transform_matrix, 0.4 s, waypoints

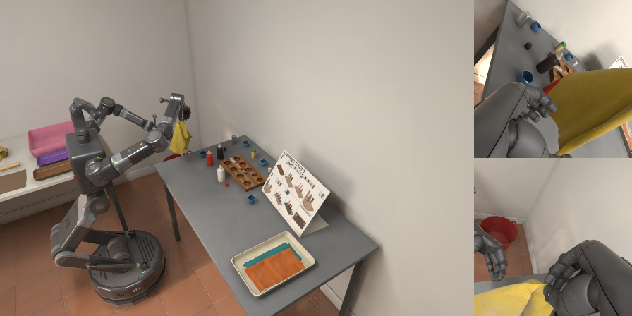R 581 70 363, -5 8 -100, 60 80 3, 0, tips 17 45 121, 21 59 124, 4 58 124, -13 56 121, -28 58 109. L 521 162 177, -5 -99 -15, -95 0 31, 61, tips 15 -9 124, 21 -85 125, 4 -85 125, -13 -85 122, -28 -88 110. Base. Camera 59 -1609 1281, 39 71 -58, 87 -49 -2
right matrix: -0.801 0.596 -0.052 0.581 0.592 0.802 0.080 0.070 0.089 0.034 -0.995 0.363; gripper: 0.000; thumb: 0.017 0.045 0.121; index: 0.021 0.059 0.124; middle: 0.004 0.058 0.124; ring: -0.013 0.056 0.121; little: -0.028 0.058 0.109
left matrix: 0.305 -0.951 -0.053 0.521 -0.161 0.003 -0.987 0.162 0.939 0.309 -0.152 0.177; gripper: 0.061; thumb: 0.015 -0.009 0.124; index: 0.021 -0.085 0.125; middle: 0.004 -0.085 0.125; ring: -0.013 -0.085 0.122; little: -0.028 -0.088 0.110
base: 0.000 0.000 0.000

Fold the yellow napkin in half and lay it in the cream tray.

right thumb: 0.016 0.052 0.118; index: 0.020 0.053 0.122; middle: 0.005 0.057 0.124; ring: -0.013 0.057 0.121
left matrix: 0.305 -0.951 -0.053 0.521 -0.161 0.003 -0.987 0.156 0.939 0.309 -0.152 0.176; gripper: 0.062; thumb: 0.015 -0.008 0.124; index: 0.021 -0.084 0.125
